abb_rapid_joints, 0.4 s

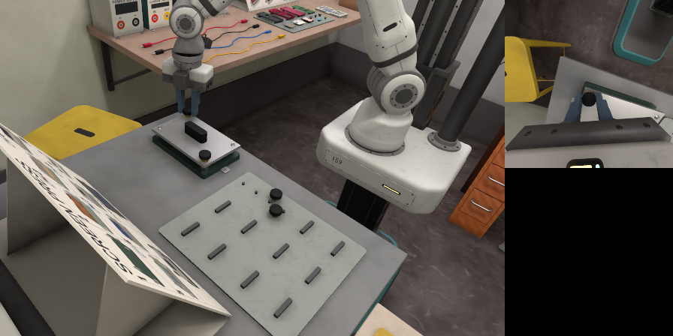R joints 48 27 107 0 46 -70, 402 -374 61, 0 0 -100, -38 93 0, 25. Torso joints 401. Camera 943 222 544, -63 -44 -63, -64 76 11
MoveAbsJ [47.6,26.6,107.1,0.0,46.4,-69.8], vmax, fine, tool0;
g_MoveTo 25.3;
Set_torso [401.3];

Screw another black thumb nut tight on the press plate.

MoveAbsJ [47.6,26.6,107.1,0.1,46.4,-18.8], vmax, fine, tool0;
g_MoveTo 17.6;
